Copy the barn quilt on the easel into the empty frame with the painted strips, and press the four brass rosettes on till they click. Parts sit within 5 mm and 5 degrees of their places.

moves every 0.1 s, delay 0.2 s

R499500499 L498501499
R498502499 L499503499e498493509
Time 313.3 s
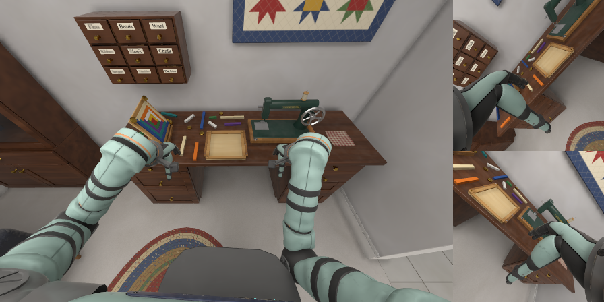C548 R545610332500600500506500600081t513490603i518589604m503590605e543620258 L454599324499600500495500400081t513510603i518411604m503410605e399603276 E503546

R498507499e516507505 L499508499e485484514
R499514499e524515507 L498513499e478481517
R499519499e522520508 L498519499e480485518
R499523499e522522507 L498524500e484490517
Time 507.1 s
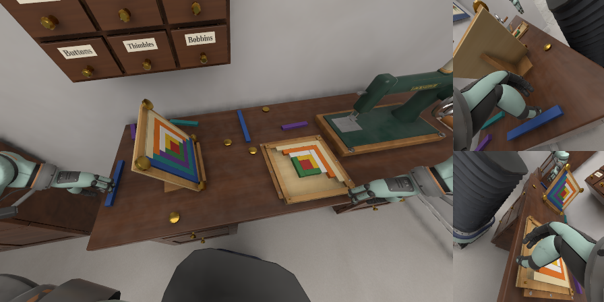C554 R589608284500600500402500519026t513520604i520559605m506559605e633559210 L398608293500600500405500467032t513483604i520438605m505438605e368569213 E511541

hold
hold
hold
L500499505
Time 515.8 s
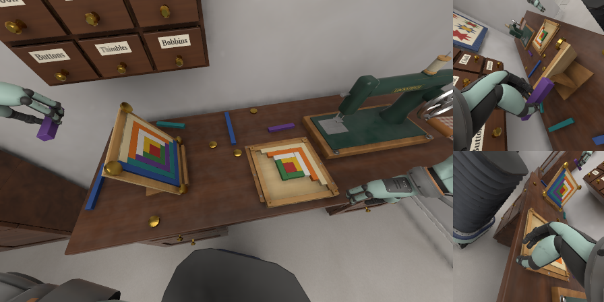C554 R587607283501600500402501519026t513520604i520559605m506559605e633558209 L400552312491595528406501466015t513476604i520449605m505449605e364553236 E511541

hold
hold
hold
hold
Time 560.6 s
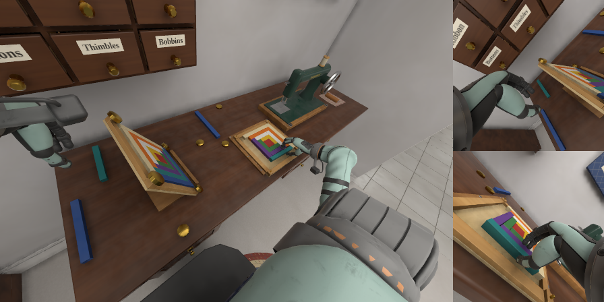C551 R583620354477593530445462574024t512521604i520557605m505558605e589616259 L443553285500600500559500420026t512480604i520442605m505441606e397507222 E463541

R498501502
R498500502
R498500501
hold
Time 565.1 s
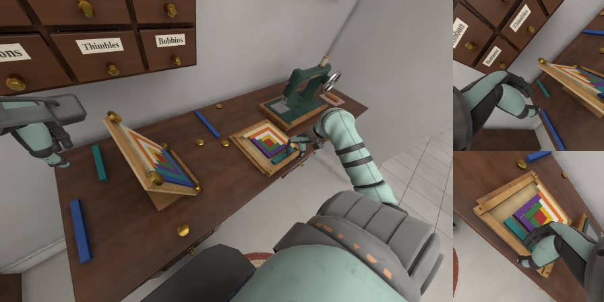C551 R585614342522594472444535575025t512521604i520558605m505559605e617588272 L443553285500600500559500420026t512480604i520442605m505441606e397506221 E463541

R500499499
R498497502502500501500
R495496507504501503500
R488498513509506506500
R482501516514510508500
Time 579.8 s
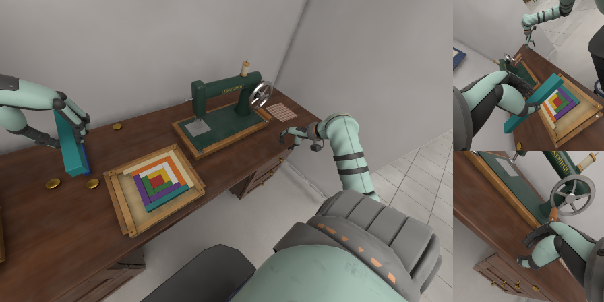C551 R576609352500600500441500580025t512521604i520558605m505558605e609597269 L441553292500600500420500440014t513476604i520448605m506449606e384536221 E463541

hold
L500508497
L500518498
L498531498
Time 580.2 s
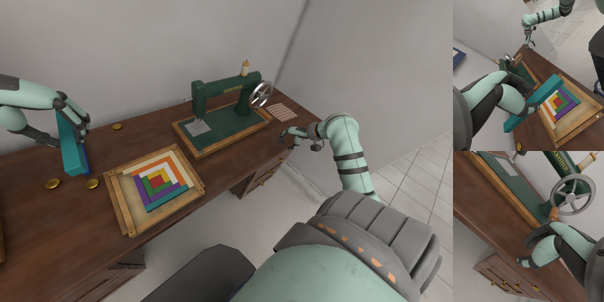C551 R576610352500600500441500580025t512521604i520558605m505558605e609597269 L441553292500600500420500440014t512475604i520448605m505448606e384535220 E463541

L497544496500499500500
L496553494501497500500
L495557492501496500500
L497558491500497499500
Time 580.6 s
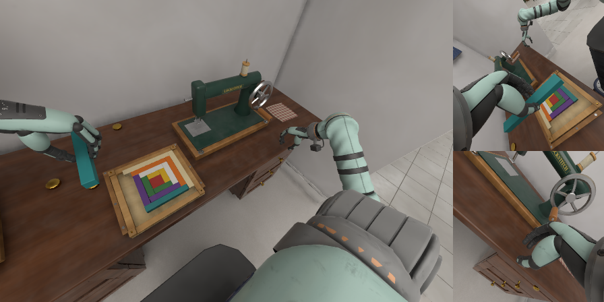C551 R576610352500600500441500580025t512521604i520558605m505558605e609597269 L440566292500600500420500440014t512475604i520448605m505448606e382544219 E463541

L499557493t502484495m499508497
L503557498500501500500
L506555503500503501500
L506546504500504501500
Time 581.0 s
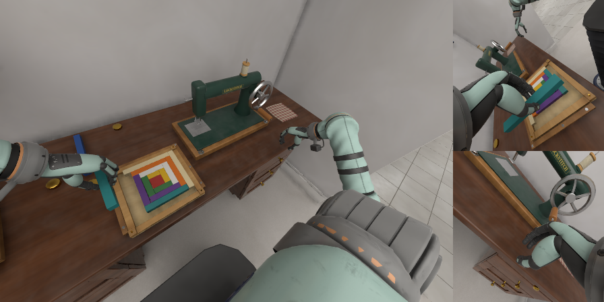C551 R576609352500600500441500580025t512521604i520558605m505558605e609597269 L439592289501600500423501437014t512475604i520448605m505448606e381560213 E463541

L504536503
L502525501500501500500
L501515499
L500507498
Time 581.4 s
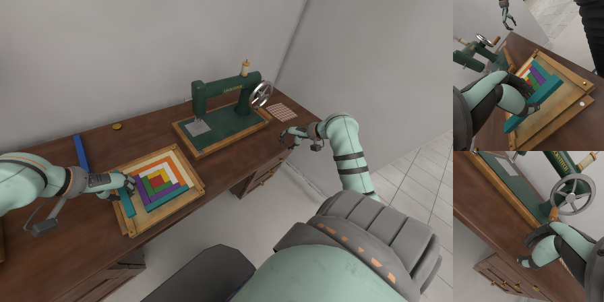C551 R576610352500600500441500580025t512521604i520558605m505558605e609597269 L441613291500600500420500440014t513475604i520448605m505448606e385573214 E463541

hold
hold
hold
hold
L500501499
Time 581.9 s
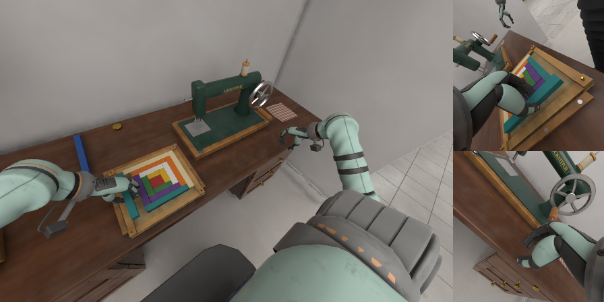C551 R576610352500600500441500580025t512521604i520558605m505558605e609597269 L441617291500600500420500440014t513475604i520448605m505448606e386575214 E463541

hold
L500500499
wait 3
L499505499502500501500
L499510499
L500511499
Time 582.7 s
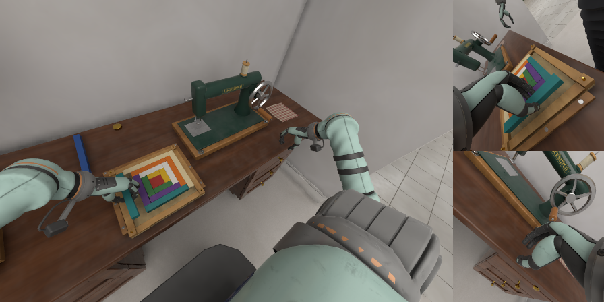C551 R576610352500600500441500580025t512521604i520558605m505558605e609597269 L441617292500600500420500440014t513475604i520448605m505448606e386575214 E463541

L500509499501500500500
L499507499
L498505500t501487496i499506498m500506497
L499503500t500496499i500502499m500502499
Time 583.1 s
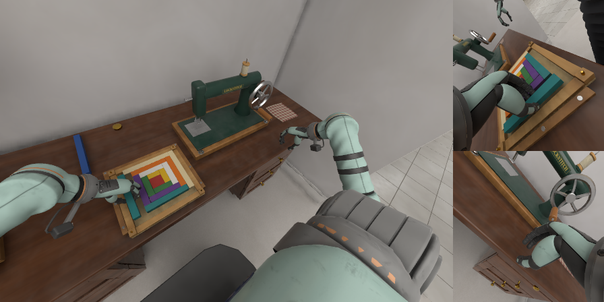C551 R576610352500600500441500580025t512521604i520558605m505558605e609597269 L441621292499600502420500441014t513475604i520448605m505448606e387578213 E463541

Lt500501500i500499500m500499500
Lt500501500i500499500m500499500
Lt500502500i500498500m500498500
Lt500502500i500497500m500498500
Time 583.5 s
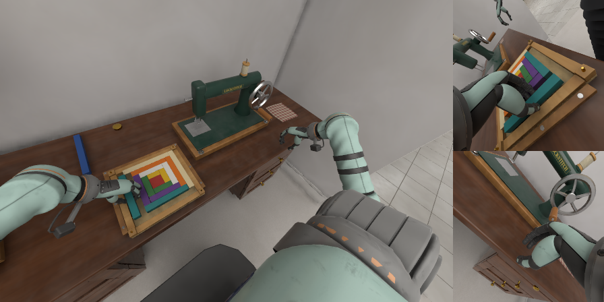C551 R576610352500600500441500580025t512521604i520558605m505558605e609597269 L441622293499600502420501441016t512476604i520448605m505447606e387579213 E463541

Lt500504500i500496500m500496500
Li500497500
Lt500502500i500498500
Lt500499500i500499500m500498500
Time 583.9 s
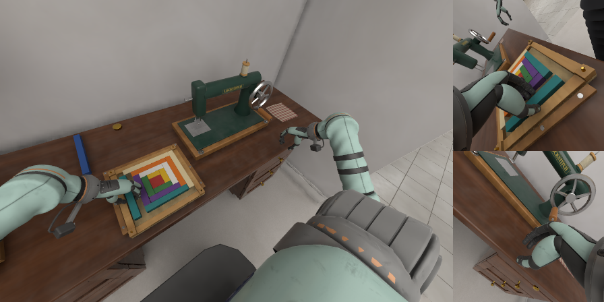C551 R576610352500600500441500580025t512521604i520558605m505558605e609597269 L441622293499600502420500441021t512479604i520445605m505445606e387579213 E463541

L499501499501500499500
L496499500505500491500m500499499
L493498501510500483500t500499500
L492498502511500485500
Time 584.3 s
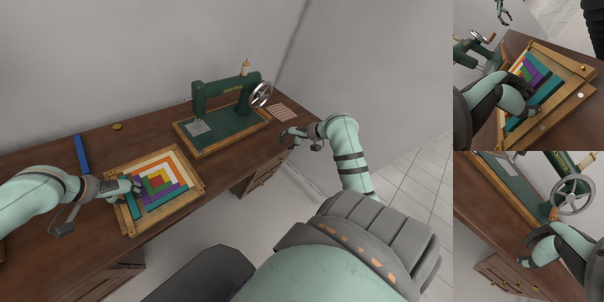C551 R576610352500600500441500580025t512521604i520558605m505558605e609597269 L440622293502600503420503441025t512480604i520443605m505442606e387579213 E463541

L494498504508500489500
L500500505505500492500
L505501505504500495500
L507501504503500496500
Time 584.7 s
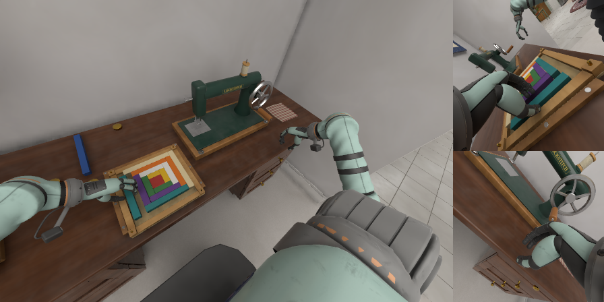C551 R576609352500600500441500580025t512521604i520558605m505558605e609597269 L438621296522596516423527443024t513479604i520442605m505442605e388586205 E463541

L507502504503499497500
L506502503
L504502501501500499500
L502501500
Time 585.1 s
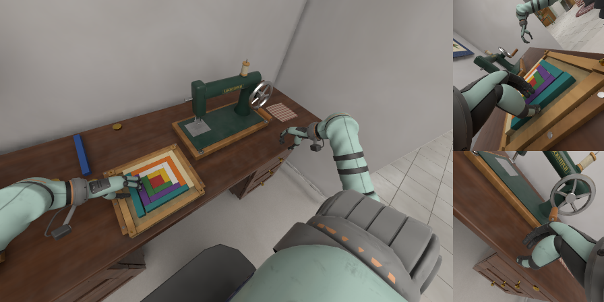C551 R576610352500600500441500580025t512521604i520558605m505558605e609597269 L441621298527594520425534444025t513479604i520442605m505441605e391589206 E463541

hold
L499500498
L498499496
hold
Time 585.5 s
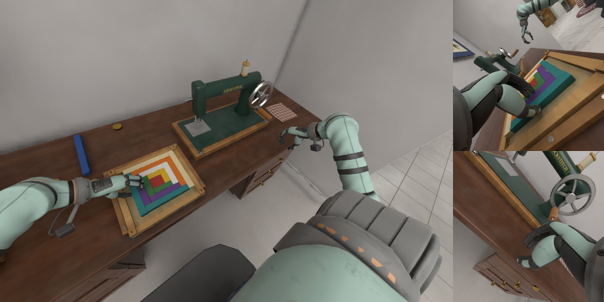C551 R576610352500600500441500580025t512521604i520558605m505558605e609597269 L442621299528594521425535444026t512480605i520442605m505441605e391590206 E463541

L499500498
hold
hold
Lm501501500 E502500
E515500
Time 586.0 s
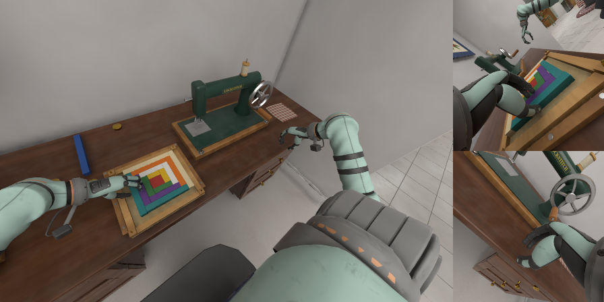C551 R576610352500600500441500580025t512521604i520558605m505558605e609597269 L441621298528594521425535444025t513479604i520442605m505441605e391590206 E463541

E539500
E571500
E601500
E627500
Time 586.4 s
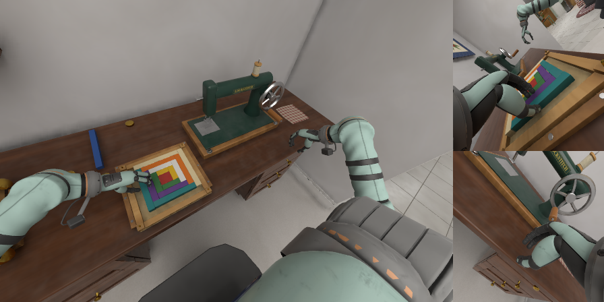C552 R588609344500600500449500586025t512521604i520558605m505558605e612597258 L448620303529594518420535451024t513479604i520442605m506442605e389589216 E468541

E644500
E653500
E651500
E640500
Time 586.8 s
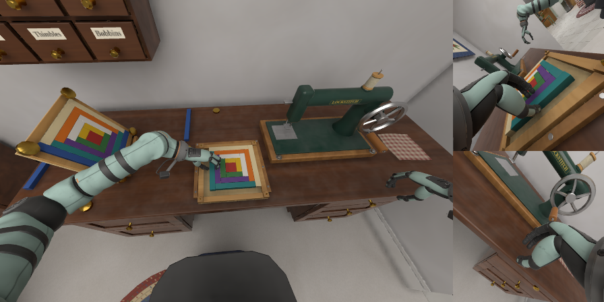C554 R634608281500600500500500600025t512521604i520558605m505558605e611596195 L494620319535594500406535500024t513479604i520442605m506442605e398589275 E500541

E619500
E591500
E558500
hold
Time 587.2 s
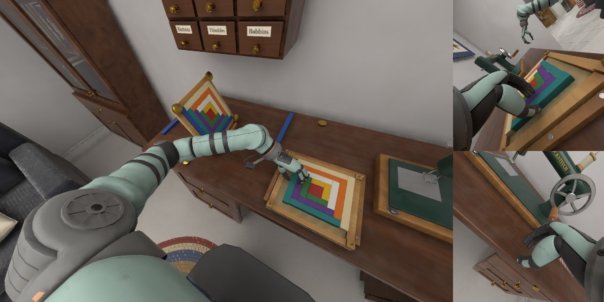C551 R640609197500600500556500583025t512521604i520558605m505558605e573597139 L544620306529594481422535552024t513479604i520442605m506442605e441589323 E535541

hold
hold
hold
hold
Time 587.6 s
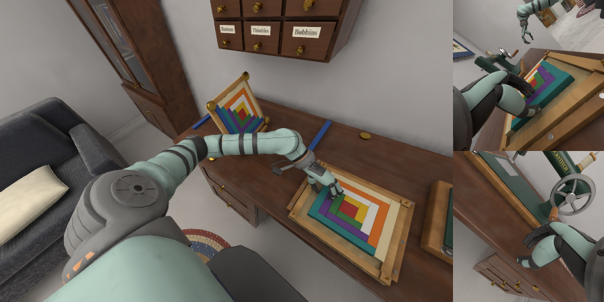C549 R634610177500600500567500574025t512521604i520558605m505558605e559597129 L555621299526594477430535563024t513479604i520442605m506442605e455590330 E543541

hold
L497493501
L495484503
L489473509500498500500
L482463516500495500500t500503500i500497500m500497500
L475460523501489501500t500504500i500496500m500496500
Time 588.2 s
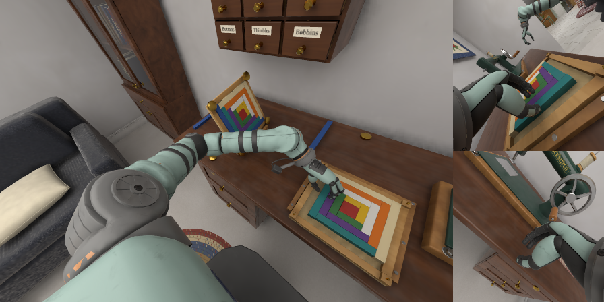C549 R634610177500600500567500574025t512521604i520558605m505558605e559597129 L554616300526594477430534563024t513479604i520442605m506442605e452586333 E543541

L470462527501483502500
L468465528501480503500
L467467529501479504500
L467469531501478504500
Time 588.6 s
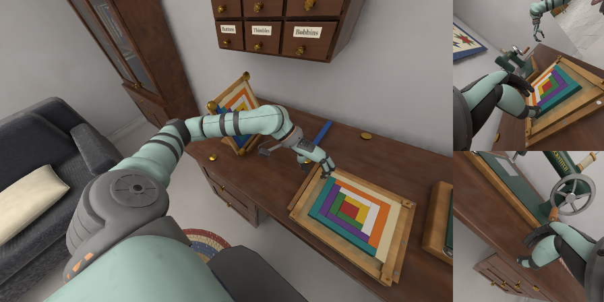C549 R634610177500600500567500574025t512521604i520558605m505558605e559597129 L545600309528595483420532551031t512482604i520439605m506439605e441575337 E543541

L467471532501477504500
L466472532500477504500
L465472532500476505500
L464474533500475505500
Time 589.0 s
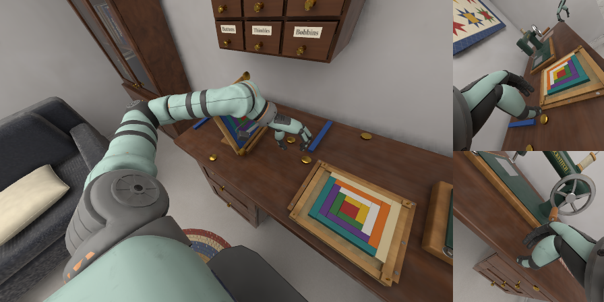C549 R634610177500600500567500574025t512521604i520558605m505558605e559597129 L531586323525597494406526521032t512483604i520439605m506438605e423556337 E543541

L464475533499475505500
L463476533498474505500
L463477534498474505500
L463479534498473505500
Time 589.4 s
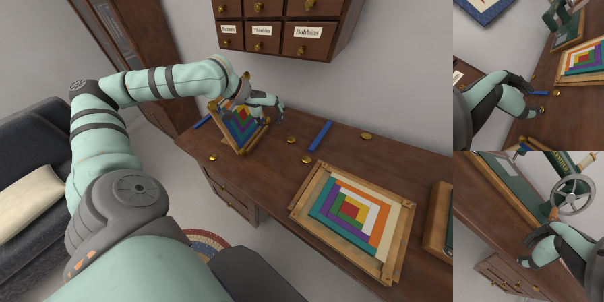C549 R634610177500600500567500574025t512521604i520558605m505558605e559597129 L516573338519598502403519484032t512483604i520439605m506438605e409535329 E543541

L463481533498473505500
L463483533498473504500
L463485534497472503500
L463489534497471503500
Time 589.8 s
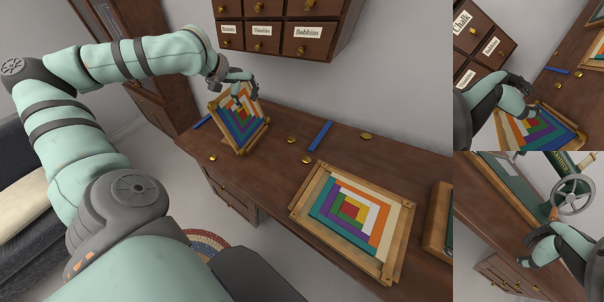C549 R634610177500600500567500574025t512521604i520558605m505558605e559597129 L501563353510599504417511446032t512483604i520439605m506438605e403520319 E543541

L464494534497471503500
L464498534497471503500
L464503535498471503500
L465509535498471502500
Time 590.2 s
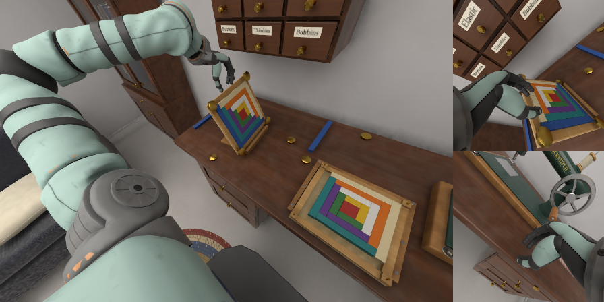C549 R634610177500600500567500574025t512521604i520558605m505558605e559597129 L487557368505600503448505415032t512483604i520439605m506438605e402516315 E543541

L467515534498471501500
L469523534498472501500
L470531533499473501500
L472538532499474501500
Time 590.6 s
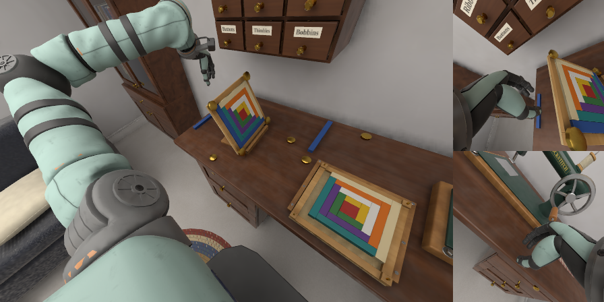C549 R634610177500600500567500574025t512521604i520558605m505558605e559597129 L473559384503600500491501400032t512483604i520439605m506438605e403521319 E543541

L474543530500475501500
L477548528500477502500
L479551527500478502500
L482554525500479501500
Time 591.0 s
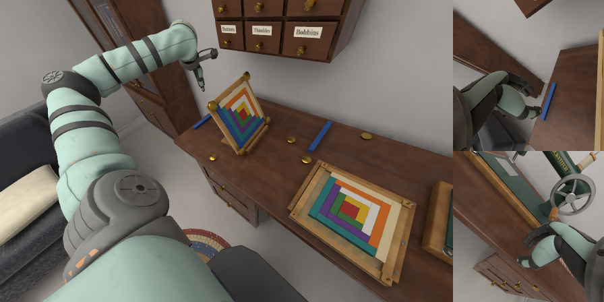C549 R634610177500600500567500574025t512521604i520558605m505558605e559597129 L461572398502600500531499405032t512483604i520439605m506438605e407532326 E543541

L484556523500480501500
L486557520500482501500
L488555517500484501500
L491549512500490501500
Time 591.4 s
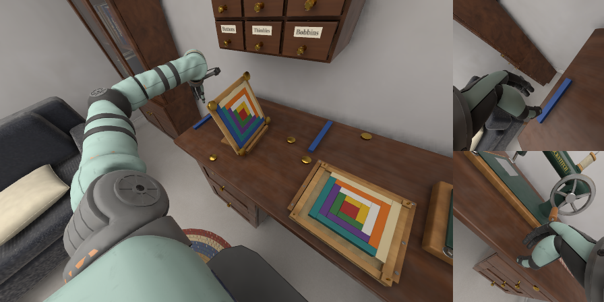C549 R634610177500600500567500574025t512521604i520558605m505558605e559597129 L453594410501600500560499420032t512483604i520438605m506438605e414547333 E543541

L495541508500496502500
L497529504
L498519501
L499511499
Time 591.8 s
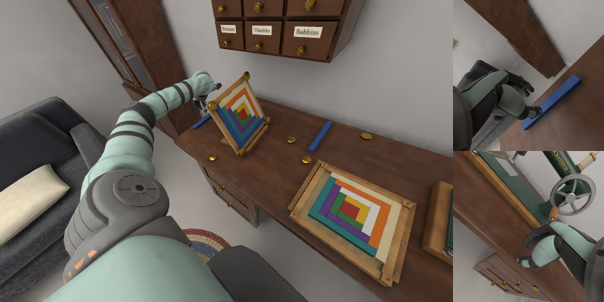C549 R634610177500600500567500574025t512521604i520558605m505558605e559597129 L449614416500600500573500432032t512483604i520438605m506438605e423559337 E543541

L500505498500500500500
hold
hold
hold
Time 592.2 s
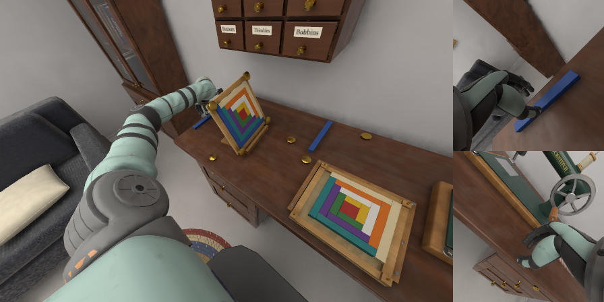C549 R634610177500600500567500574025t512521604i520558605m505558605e559597129 L448618417499600500573500432032t512483604i520438605m506438605e425562337 E543541

hold
L498502499
L498503499
hold
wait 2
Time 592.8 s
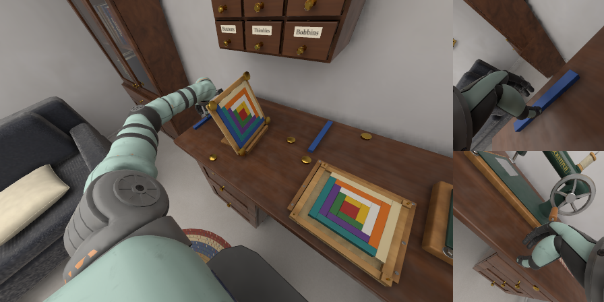C549 R634610177500600500567500574025t512521604i520558605m505558605e559597129 L449619417499600500573500432032t512483604i520438605m506438605e425562337 E543541

L501505499
L502509499
L501511499
L500512499
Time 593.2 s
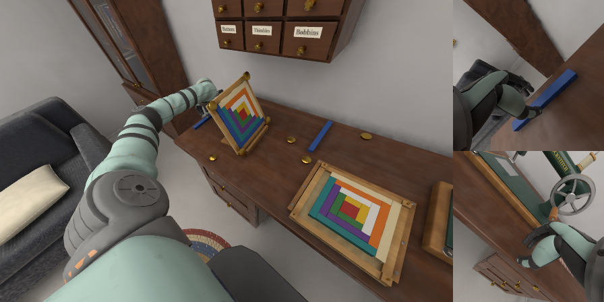C549 R634610177500600500567500574025t512521604i520558605m505558605e559597129 L449620417499600500573500432032t512483604i520438605m506438605e425562337 E543541

L499511499
L498507499t500497500i500503500m500502500
L498504499t500491500i500506500m500508500
Lt500495500m500510500
